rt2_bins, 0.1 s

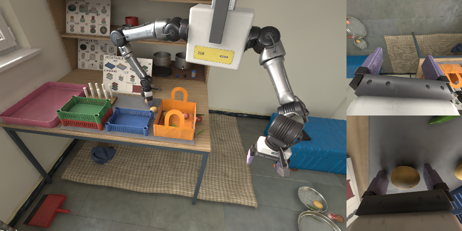R 23 -444 30, 0 0 -100, 71 71 0, 84. L 550 301 287, 0 0 -100, 0 -100 0, 94. Base. Camera 1028 92 813, -74 -23 -63, -33 94 4

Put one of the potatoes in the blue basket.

0 128 128 128 128 127 128 128 128 128 128 128 128 128 0 128 128 128
